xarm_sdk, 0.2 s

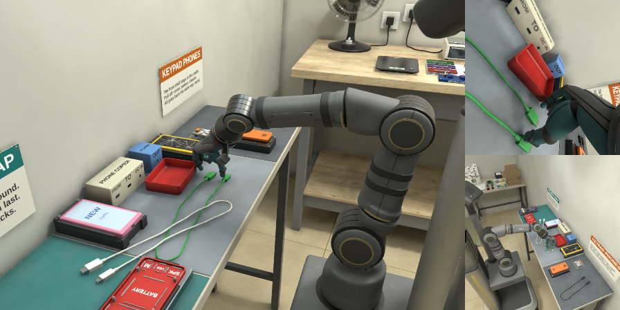R 422 -69 874, -5 -29 -96, 98 -18 0, 33, tips 12 8 105, 13 70 105, 5 36 63. Base. Camera 68 742 1377, 31 -83 -46, -94 -35 0
arm.set_servo_cartesian([422.3, -68.5, 874.1, 179.9, 17.2, 79.4])
arm.set_gripper_position(346)
arm.move_thumb(12.2, 7.8, 104.8)
arm.move_index(12.8, 70.1, 105.5)
arm.move_middle(5.4, 36.3, 62.5)
base.move(0.0, 0.0, 0.0)

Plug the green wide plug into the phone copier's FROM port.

arm.set_servo_cartesian([424.0, -68.4, 871.1, 179.8, 17.2, 79.4])
arm.set_gripper_position(333)
arm.move_thumb(13.2, 8.8, 104.8)
arm.move_index(12.8, 68.1, 105.5)
arm.move_middle(5.5, 36.4, 62.7)
base.move(0.0, -0.1, 0.0)
